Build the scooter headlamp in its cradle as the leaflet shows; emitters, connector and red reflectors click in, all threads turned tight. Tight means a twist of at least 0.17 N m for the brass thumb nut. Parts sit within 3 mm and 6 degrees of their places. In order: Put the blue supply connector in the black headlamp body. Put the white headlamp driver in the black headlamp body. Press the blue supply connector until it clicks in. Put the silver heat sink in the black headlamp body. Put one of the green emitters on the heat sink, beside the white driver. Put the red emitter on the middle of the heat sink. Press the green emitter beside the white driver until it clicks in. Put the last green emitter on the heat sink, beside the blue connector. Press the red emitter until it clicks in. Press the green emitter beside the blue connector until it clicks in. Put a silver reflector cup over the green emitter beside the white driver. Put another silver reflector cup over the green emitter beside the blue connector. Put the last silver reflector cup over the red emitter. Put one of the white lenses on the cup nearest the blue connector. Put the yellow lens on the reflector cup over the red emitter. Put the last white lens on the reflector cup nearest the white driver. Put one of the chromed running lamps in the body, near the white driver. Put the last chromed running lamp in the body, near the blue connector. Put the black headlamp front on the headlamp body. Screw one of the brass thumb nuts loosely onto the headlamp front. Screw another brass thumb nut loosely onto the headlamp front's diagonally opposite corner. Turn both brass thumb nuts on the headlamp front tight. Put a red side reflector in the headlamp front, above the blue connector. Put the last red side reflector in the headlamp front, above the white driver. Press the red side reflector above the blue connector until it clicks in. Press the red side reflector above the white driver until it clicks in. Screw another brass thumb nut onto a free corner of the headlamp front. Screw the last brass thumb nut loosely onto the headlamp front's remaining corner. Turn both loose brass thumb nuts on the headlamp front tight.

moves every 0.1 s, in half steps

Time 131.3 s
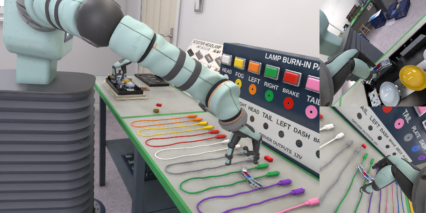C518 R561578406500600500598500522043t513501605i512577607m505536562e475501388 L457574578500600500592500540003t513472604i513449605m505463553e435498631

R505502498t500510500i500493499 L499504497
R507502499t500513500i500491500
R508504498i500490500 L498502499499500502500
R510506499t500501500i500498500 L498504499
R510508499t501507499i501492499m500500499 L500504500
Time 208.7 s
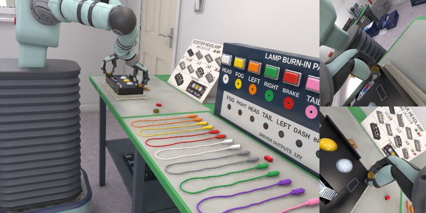C518 R483575571499600501587501549016t513524604i518552605m504555605e471502488 L437575620497600497597504522016t513476604i518449605m503446605e427476654

R500496496498542499500 L500496496501572498500
R500496496498532499500 L498496495501572498500
R500496496498524499500 L498496495500566500500
R500496496498516499500 L498496495502552501500
R500496496498510499500 L498496495501532498500
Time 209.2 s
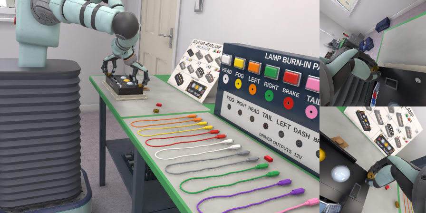C518 R483575571499600501596501527016t512524604i518552605m504554604e473506494 L438575620495600499594504466015t515476604i518449605m503447605e430474640

L498496495501514498500
hold
Lt496484495i499511496m501505499
hold
R498498499500500500500
hold
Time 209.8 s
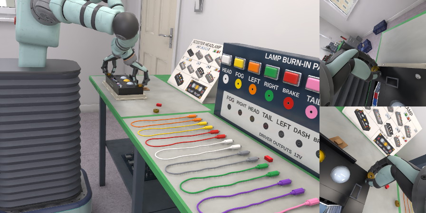C518 R483575571499600501597500526016t511524604i518551605m504554604e473506494 L438575620496600499593504463015t515476604i518448605m503447605e430473638

R497496496t503517495m500496499
L497496496t495484495
R498498499500500500500
hold
hold
hold
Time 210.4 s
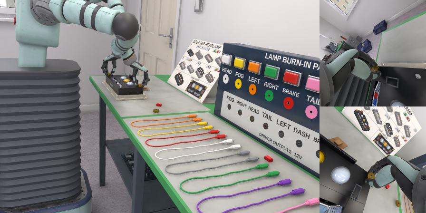C518 R483575571499600502597500525016t511524604i518551605m504554605e473506494 L438575620496600500593504463015t515476604i518448605m503447605e430473638

R498496495497498501500t503512497i499493498m500497499 Lt495489496i499508497m501503498
R499496493496496500500t501504499i500498499m500499499 L497496494500498500500t499497499i500502499m500501499
R498498495497490498500t500499500i500501500m500501500 L497496494500496500500t500501500i500499500m500499500
R498498495498480499500t499499500m500502500 L497496494500492500500t500501500i500499500m500499500
R497498496499462502500t499499500i500502500m500503500 L497496496500484500500t499502500i500498500m500498500
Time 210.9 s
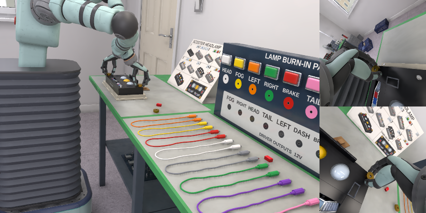C518 R484575570500600501593500536021t512521605i518554605m504556605e472505492 L438575619496600499594504467019t516478604i518446605m504446605e430474639

R497498498499444502500t499498499m500503500 L497496498498474499500t499502500i500498500m500497500
R497498498498428499500t499495499i500508499m500506500 L498498499498464499500t498506500i500493500m500493500
R496498500498418499500t500495500i499509500e492458473 L497498501500458500500t498506500i499492500m500493500
R496498500499422502500i499508500 L497498501500456500500t498504500i499492499
R496498500499430502500t501499500i500503500 L497498501500456500500i499497500
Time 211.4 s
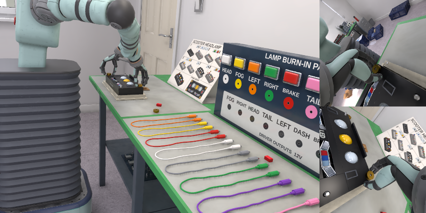C518 R483575570499600499557501582033t511516604i518562605m504562605e470497485 L438575619497600498600503499033t514483604i518438605m504438605e429475647

R495496502500442500500t501500500 L496498503500456500500t499500500
R495496502502452501500i500498500 L496496503500456500500t499500500i500501500
R497496501502460501500i500499500e513452535 L497496501500454500500
R497496501500468500500 L497498501498454499500
R497498501498470499500e514452549 L497498501498456499500
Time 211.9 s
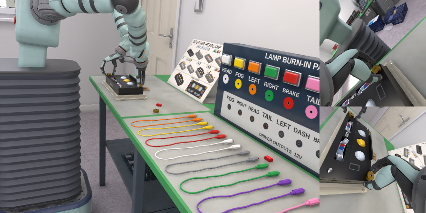C518 R483575570499600500514500599033t512516604i518562605m504562605e472485491 L438575619498600496589504545033t513484604i518438605m504438605e425476657

R497498501498468499500e509478533 L497498501500456500500
R499496502498464499500 L497496501500456500500
R495496502500458500500 L497496501500458500500
R495496497502460501500 L498498499500464500500
R497496498502468501500 L498498499500474500500
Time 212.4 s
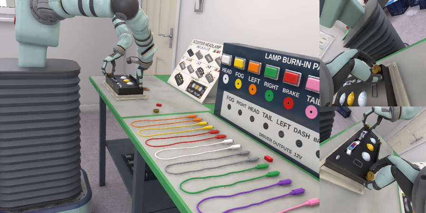C518 R483575570499600500479500598033t512516604i518562605m504562605e472490490 L438575619499600496567503575033t513484604i518438605m504438605e421476666

R496496500500482500500
R496496503500494500500
hold
hold
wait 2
R497498501 L496498503500498500500
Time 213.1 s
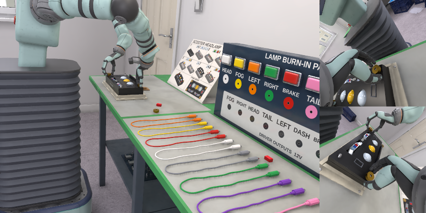C518 R483575570499600500474500597033t512516604i518562605m504562605e472492490 L438575619499600496565504576033t513484604i518438605m504438605e420476667

hold
hold
hold
Rt501505500i500495500m499495500 Lt500495500i500504500m500505500
Rt501511500i500490500m499490500 Lt500490500i500510500m500510500
Rt501508499i500495499m500498500 Lt500495500i500502500m500501500
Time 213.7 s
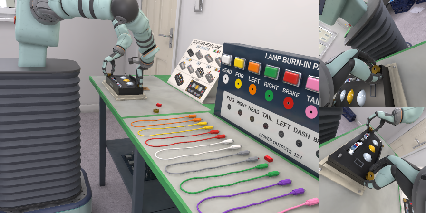C518 R483575570499600500474500597025t513520604i518558605m503558605e472492490 L438575619499600496564504577026t513480604i518441605m504442605e420476667

Rt500500501i500499500m500500501 Lt501484496i500509498m500505499
Rt500504499i500497499m500499500 Lt500501500i500499500m500503500
Rt501518494i499487497m500492498 Lt501491498i500506499m500504499
R497496501t503531486i499479492m500488495 Lt502479492i499515495m500507497
Rt503526489i499482493m501491496 Lt503471487i499520492m500508496
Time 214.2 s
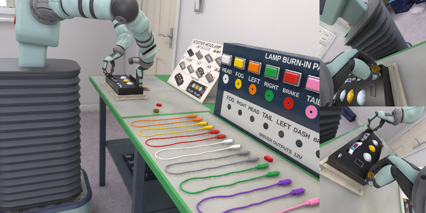C518 R483575570499600500474500597016t513525604i518554605m503555605e472492490 L438575619499600496564504577017t513475604i518444605m504446604e420476667

R499496502500506500500t503523491i499484494m501491497 L497496501499504497500t502477491i499516495m500506498
R498496503498518499500t503525490i499483494m501491497 L497496501499512497500t502477491i500517494m500506498
R498496503499530497500t503529487i499481492m500490496e505468512 L498496499500518500500
R499496502501538498500t504532484i499479491m500489495 L498496499500522500500
R499496502500534500500t505533484 L497496501500526500500t501474489i499520493m501506498
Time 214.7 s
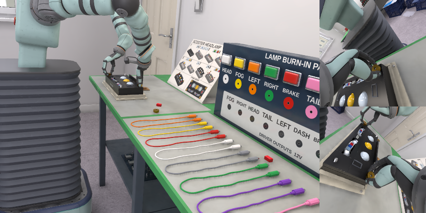C518 R483575570500600500494500600015t511526604i520552605m503554604e473486492 L438575619499600496573503569016t515474604i518444605m503448604e421476665

R499496502500526500500t506531484m501490496 L497496501500528500500t501470486i499522491m501507497e517500470
R497496501500520500500t507530486i495481492e504470525 L498498499500528500500t501468484i499523490m501509497
R496496503500518500500t508528487i495482492m501491497e501494510 L497498498501526498500m501509496
R498496503500518500500t508526489i496483493m501491497 L496498500501526498500
R499496502500520500500t507525489i500483493m501493497 L498498499500528500500t499469484
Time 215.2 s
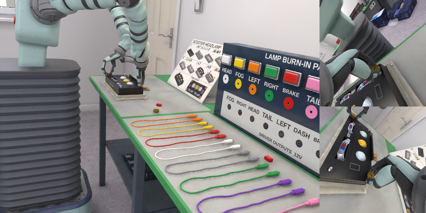C518 R483575570499600500512500599016t511525604i517554605m503553605e473481495 L437575619499600496586503550015t516474604i515445605m502448604e424476659

R497496501500520500500t506520493i500486495m501496499 L498496499500524500500t498471485i502522491m501509496
R497496501500518500500 L499496497500518500500t497472486
R497496501501512498500t507519493i499487495 L498496499500512500500
Rm500496498 Lt495474487i496518492
Lt495475488i495516493m502509496
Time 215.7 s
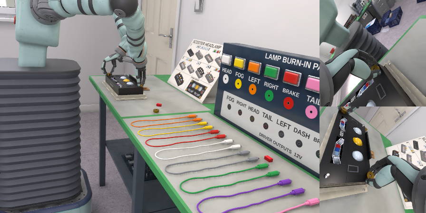C518 R483575570500600500526500597016t511524604i518553605m504553605e472488489 L438575620498600497594503534012t516472603i522449604m502446605e426476655

Rt508525490i499484494m500494497 Lt495477490i495512495
Rt509529488i499482493m500494497 Lt497478491
R497496501500506500500t509531486i499481492m500493497 L498496492500508500500t497477490i498513495
R497496501500518500500 L498496492500522500500t497477490
R497496501500528500500i501481492 L498496492500532500500i498513495
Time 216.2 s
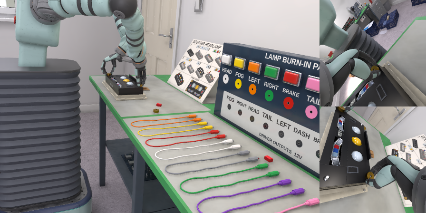C518 R483575571500600500532501595016t510524604i514553604m503552604e471490488 L437575620497600497596503527013t515473604i519449604m504445605e427476654

R497496501500534500500t510532485 L498496492498534499500
R497496501500538500500t510531486m501495498 L497496494498536499500
R497496501500540500500 L497496494500536500500t494475489i498515494
R495496502501532498500t511528488i500483493 L497496494500528500500
R497496501501516498500
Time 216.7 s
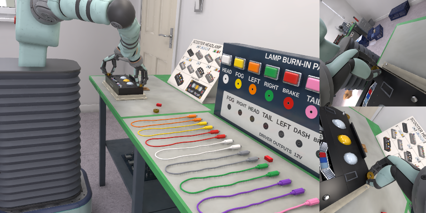C518 R483575571499600500558501581015t508524604i517552605m504552604e470497485 L437575620496600498600504498012t518472603i517449604m504446605e429475647

R497496501t513526489i499485494m500495498 Lt491477489i500514494
Rt514526490e505496507
Rt514525490i499486494m500496498 Lt490478490i500513495
Ri500486495
Rt515525490m500496499
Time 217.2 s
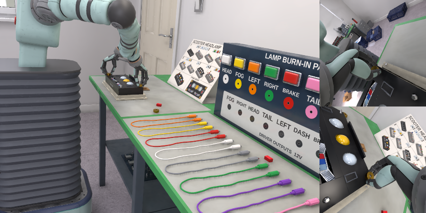C518 R484575571500600500561500579016t508524604i518552604m504552604e470497486 L437575620496600498600503495011t518472603i519450604m504446605e429475647

R495496502500512500500 Lt489479490i499511495
R495496502500528500500i498486494
R495496502500540500500 Lt488480491i498511496
R496496503500544500500t515524491i498486495 Lt488479490
R496496503500534500500
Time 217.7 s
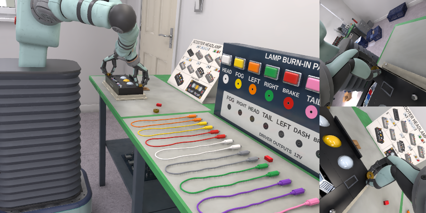C518 R484575570500600500580500561016t509524604i519552605m504553605e471500488 L437575620496600498600503495012t518472603i518449604m504446605e429475647

R495496502500518500500
Rt515523491i498488495m500497498
Rt513522492 L496496491
Rt502519493
Rt491514495i499489496m500494498 Lt489480491i500510496
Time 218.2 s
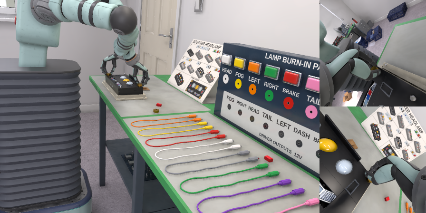C518 R483575572500600500584500554000t524541598i518547603m503551603e472502489 L437575621497600498600503495011t516472603i517450604m504445605e429475647

Rt492508497i499490496m500494498
R498496495t493508497i499488495m500493498 L498496495
Rt493509496i499487495m501492498
hold
R498500492500500500500t494510495i499487495m501493497 Lt491481491i500507497m500512495
